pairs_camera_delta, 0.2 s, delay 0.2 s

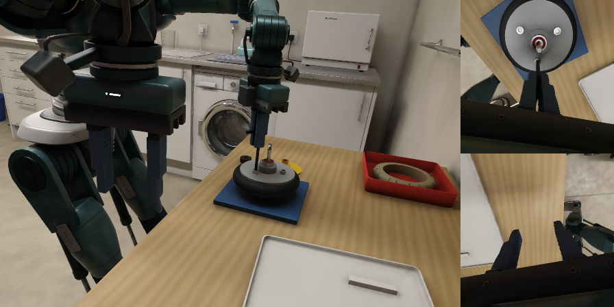R -112 34 363, -8 92 38, -98 -15 15, 49. L 56 -27 669, -7 92 38, 47 36 -80, 5. Base. Camera 371, 6 -92 -38

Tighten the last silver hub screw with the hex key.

R: position x=+0 y=+0 z=+0 | L: position x=+0 y=-1 z=+3 rotation rx=-3.6 ry=+49.3 rz=+20.5 grip=-5 | base forward=+0 left=+0 turn_left=+0.0
